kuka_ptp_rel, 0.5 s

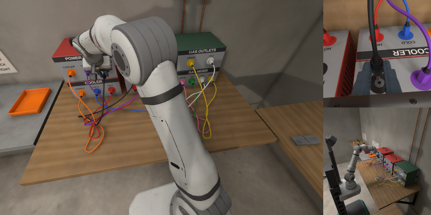R joints -26 27 85 -20 44 41, 680 250 200, 48 -3 -88, 6 100 1, 18. Torso joints 442. Base. Head -15 47. Camera 1 130 624, 66 -17 -73, -25 -97 0

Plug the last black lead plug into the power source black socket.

PTP_REL {A1 1.69, A2 4.58, A3 -7.41, A4 1.79, A5 2.21, A6 -3.40}
GRIP(0.0)
